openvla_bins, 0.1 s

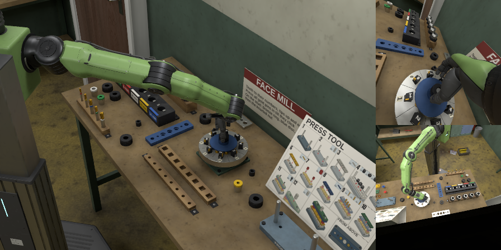R 123 25 1814, -5 76 64, -6 -64 76, 60, tips 11 4 124, 23 78 125, 6 79 125, -10 40 66. Base. Camera 2063, -1 -78 -62

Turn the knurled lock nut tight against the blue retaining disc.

129 138 117 130 126 126 122 129 130 128 128 128 128 128 128 128 128 128 128 128 128 128
